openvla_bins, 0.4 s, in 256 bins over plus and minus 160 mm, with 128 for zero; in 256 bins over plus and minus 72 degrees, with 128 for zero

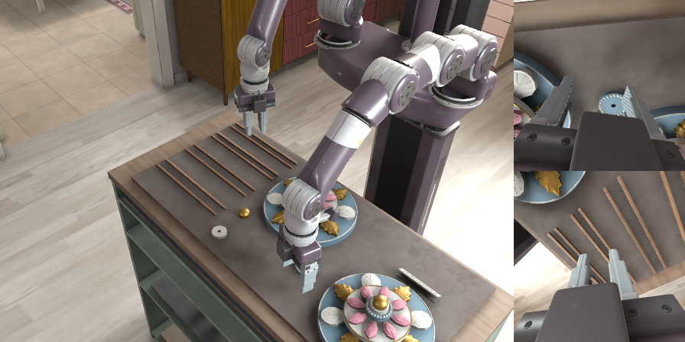R -5 -114 1342, 0 75 66, -95 20 -22, 27. L 88 223 1115, 0 75 66, -45 -59 67, 69. Base. Camera 1834, 0 -75 -66

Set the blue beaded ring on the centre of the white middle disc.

128 128 128 128 128 128 74 133 122 136 128 113 115 188 128 128 128
